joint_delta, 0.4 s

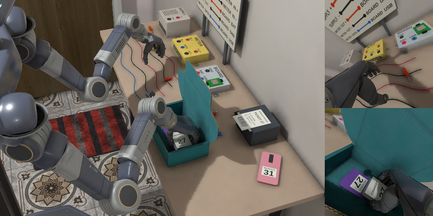R joints 20 48 -71 86 19 -76 51, 552 -30 36, -1 4 -100, 100 7 0, 49, tips 15 12 124, 21 76 125, 4 76 125, -13 76 121, -28 76 109. L joints -4 46 45 79 -22 -78 -19, 578 414 74, -3 -1 -100, -91 -41 3, 66, tips 15 -6 124, 21 -87 126, 4 -88 126, -13 -88 121, -28 -90 109. Torso joints 557. Base. Camera 202 -978 1118, 21 70 -68, 96 -29 0

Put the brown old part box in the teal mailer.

R501496498498496505500485t500517498i499491499m500495499r500498499l500499500 L638604471270421616564501t500500500i500500500m500500500r500500500l500501500 B500500500
